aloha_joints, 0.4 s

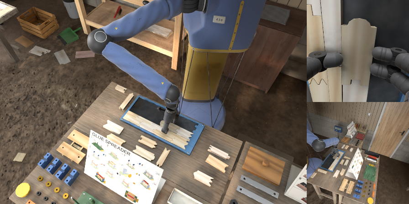R joints 91 53 -119 121 -65 -14 2, 578 -311 28, 0 0 -100, -89 46 0, 44, tips 0 -35 159, 15 31 160, -15 31 160. Torso joints 779. Base. Camera 1330 -368 1326, -58 -3 -81, -4 100 -1
[1.586, 0.928, -2.078, 2.106, -1.135, -0.241, 0.034, 0.29, 0.000, -0.035, 0.159, 0.015, 0.031, 0.160, -0.015, 0.031, 0.160, 0.779, 0.000, 0.000, 0.000]

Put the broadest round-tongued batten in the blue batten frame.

[1.587, 0.929, -2.078, 2.106, -1.135, -0.241, 0.034, 0.32, 0.000, -0.037, 0.163, 0.015, 0.033, 0.160, -0.015, 0.033, 0.160, 0.779, 0.000, 0.000, 0.000]
